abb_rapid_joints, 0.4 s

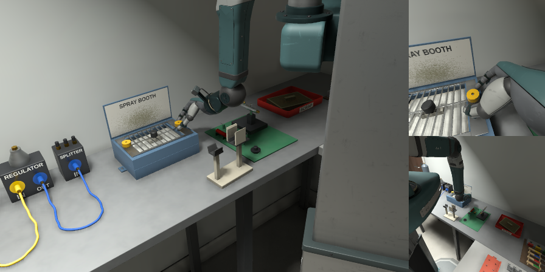R joints -70 86 91 -53 60, 231 571 88, -32 65 -69, 90 44 0, 27, tips 15 18 124, 15 76 125, 7 43 74. Torso joints 950. Camera -653 119 590, 80 33 -49, 35 -93 -7
MoveAbsJ [-69.8,85.7,90.6,-53.1,60.2], vmax, fine, tool0;
g_MoveTo 26.9;
Set_thumb [14.6,17.5,124.1];
Set_index [14.7,75.6,125.3];
Set_middle [6.5,43.2,73.7];
Set_torso [950.5];

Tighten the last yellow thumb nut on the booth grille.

MoveAbsJ [-70.6,78.4,99.5,-52.7,57.6], vmax, fine, tool0;
g_MoveTo 39.3;
Set_thumb [14.6,9.5,124.1];
Set_index [14.7,84.6,125.3];
Set_middle [6.6,43.3,73.9];
